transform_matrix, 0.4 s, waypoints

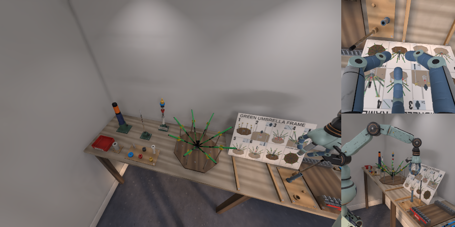R 495 -337 229, 0 1 -100, 42 91 1, 30, tips 0 -23 146, 20 12 147, -20 11 146. Base. Camera 54 230 740, 72 18 -67, 24 -97 0
matrix: -0.905 0.425 0.001 0.495 0.425 0.905 0.009 -0.337 0.002 0.008 -1.000 0.229; gripper: 0.030; thumb: 0.000 -0.023 0.146; index: 0.020 0.012 0.147; middle: -0.020 0.011 0.146
base: 0.000 0.000 0.000

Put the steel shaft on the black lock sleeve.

matrix: -0.826 0.564 0.003 0.488 0.564 0.826 0.006 -0.434 0.000 0.006 -1.000 0.227; thumb: 0.000 -0.024 0.147; index: 0.021 0.012 0.147; middle: -0.020 0.012 0.147
